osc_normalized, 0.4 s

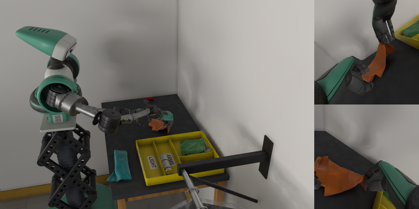R 606 -62 87, 9 29 -95, 96 24 16, 0, tips 16 49 122, 22 58 127, 5 43 124, -13 47 122, -28 49 109. L 497 39 53, 48 12 -87, -85 -19 -49, 32, tips 15 -23 124, 21 -71 125, 4 -70 125, -13 -71 122, -27 -73 109. Base. Camera 246 -1619 1069, 17 87 -47, 98 -20 -3

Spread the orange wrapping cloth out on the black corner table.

[0.004, -0.003, 0.007, 0.005, -0.005, 0.030, 1.00, 0.000, 0.000, 0.000, 0.000, 0.000, 0.000, 0.000, 0.000, 0.000, 0.000, 0.000, 0.000, 0.000, 0.000, 0.000, 0.137, -0.175, -0.110, -0.004, -0.011, 0.063, 0.33, 0.000, 0.000, 0.000, 0.000, 0.000, 0.000, 0.000, 0.000, 0.000, 0.000, 0.000, 0.000, 0.000, 0.000, 0.000, 0.000, 0.000, 0.000]
